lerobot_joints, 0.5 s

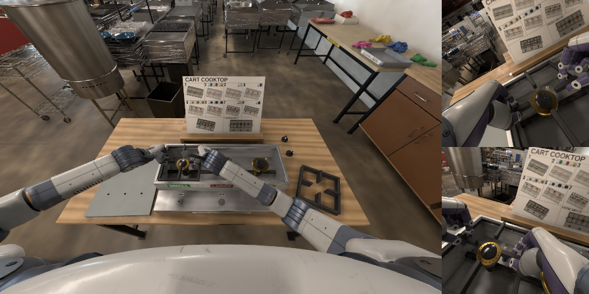R joints 28 8 -58 98 4 -66 73, 506 120 928, 3 46 -89, 100 -1 3, 0, tips 16 37 124, 16 56 125, 6 45 63, -10 43 55, -22 42 50. L joints 31 64 -57 114 34 -46 61, 507 254 929, 3 -22 -98, -100 2 -3, 0, tips 15 -37 124, 16 -56 125, 7 -45 63, -10 -42 56, -22 -42 51. Torso joints 819. Base. Head 0 52. Camera 127 1 1523, 61 0 -79, 0 -100 0
{"right_j1.pos": 27.6, "right_j2.pos": 7.6, "right_j3.pos": -57.6, "right_j4.pos": 97.8, "right_j5.pos": 3.6, "right_j6.pos": -65.8, "right_j7.pos": 73.3, "right_grip.pos": 0, "right_thumb_x.pos": 15.7, "right_thumb_y.pos": 37.3, "right_thumb_z.pos": 124.0, "right_index_x.pos": 16.5, "right_index_y.pos": 55.9, "right_index_z.pos": 125.3, "right_middle_x.pos": 6.3, "right_middle_y.pos": 45.1, "right_middle_z.pos": 63.1, "right_ring_x.pos": -9.9, "right_ring_y.pos": 43.0, "right_ring_z.pos": 55.5, "right_little_x.pos": -22.1, "right_little_y.pos": 42.0, "right_little_z.pos": 50.4, "left_j1.pos": 31.2, "left_j2.pos": 63.7, "left_j3.pos": -57.4, "left_j4.pos": 113.6, "left_j5.pos": 33.6, "left_j6.pos": -45.6, "left_j7.pos": 61.2, "left_grip.pos": 0, "left_thumb_x.pos": 15.5, "left_thumb_y.pos": -36.9, "left_thumb_z.pos": 123.6, "left_index_x.pos": 16.1, "left_index_y.pos": -55.6, "left_index_z.pos": 125.1, "left_middle_x.pos": 6.6, "left_middle_y.pos": -44.8, "left_middle_z.pos": 62.8, "left_ring_x.pos": -10.3, "left_ring_y.pos": -42.1, "left_ring_z.pos": 56.0, "left_little_x.pos": -22.0, "left_little_y.pos": -41.8, "left_little_z.pos": 51.0, "t1.pos": 818.8, "forward.pos": 0.0, "left.pos": 0.0, "turn_left.pos": 0.0, "pan.pos": -0.1, "tilt.pos": 52.0}

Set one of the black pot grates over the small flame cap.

{"right_j1.pos": 27.6, "right_j2.pos": 7.7, "right_j3.pos": -57.5, "right_j4.pos": 98.3, "right_j5.pos": 3.6, "right_j6.pos": -66.0, "right_j7.pos": 73.4, "right_grip.pos": 0, "right_thumb_x.pos": 16.1, "right_thumb_y.pos": 40.8, "right_thumb_z.pos": 122.5, "right_index_x.pos": 16.8, "right_index_y.pos": 52.0, "right_index_z.pos": 123.8, "right_middle_x.pos": 6.3, "right_middle_y.pos": 44.3, "right_middle_z.pos": 63.5, "right_ring_x.pos": -10.1, "right_ring_y.pos": 42.4, "right_ring_z.pos": 55.8, "right_little_x.pos": -21.7, "right_little_y.pos": 42.0, "right_little_z.pos": 50.4, "left_j1.pos": 31.0, "left_j2.pos": 63.9, "left_j3.pos": -57.3, "left_j4.pos": 114.0, "left_j5.pos": 33.3, "left_j6.pos": -45.8, "left_j7.pos": 61.5, "left_grip.pos": 0, "left_thumb_x.pos": 15.9, "left_thumb_y.pos": -40.4, "left_thumb_z.pos": 122.1, "left_index_x.pos": 17.1, "left_index_y.pos": -52.1, "left_index_z.pos": 123.6, "left_middle_x.pos": 6.6, "left_middle_y.pos": -44.8, "left_middle_z.pos": 62.7, "left_ring_x.pos": -10.5, "left_ring_y.pos": -42.3, "left_ring_z.pos": 55.8, "left_little_x.pos": -21.6, "left_little_y.pos": -41.8, "left_little_z.pos": 50.9, "t1.pos": 819.2, "forward.pos": 0.0, "left.pos": 0.0, "turn_left.pos": 0.0, "pan.pos": -0.1, "tilt.pos": 52.0}
